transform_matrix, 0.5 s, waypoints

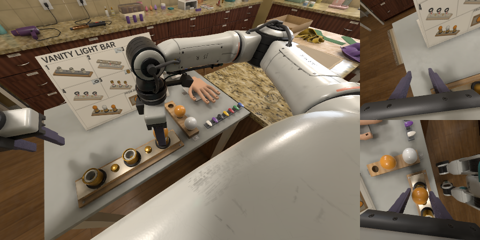R 372 -114 956, 1 0 -100, -92 39 -1, 62. L 499 200 989, 34 6 -94, -18 -98 -13, 57. Base. Head -32 52. Camera 134 -40 1334, 53 -33 -78, -53 -85 0
right matrix: -0.392 -0.920 0.006 0.372 -0.920 0.392 -0.002 -0.114 0.000 -0.006 -1.000 0.956; gripper: 0.062
left matrix: 0.925 -0.180 0.336 0.499 -0.212 -0.975 0.062 0.200 0.316 -0.129 -0.940 0.989; gripper: 0.057
base: 0.000 0.000 0.000
head: -0.561 0.901

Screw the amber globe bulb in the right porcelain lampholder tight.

right matrix: -0.368 -0.930 0.002 0.373 -0.930 0.368 0.000 -0.113 -0.001 -0.002 -1.000 0.957; gripper: 0.046
left matrix: 0.925 -0.180 0.336 0.499 -0.212 -0.975 0.062 0.200 0.316 -0.128 -0.940 0.989
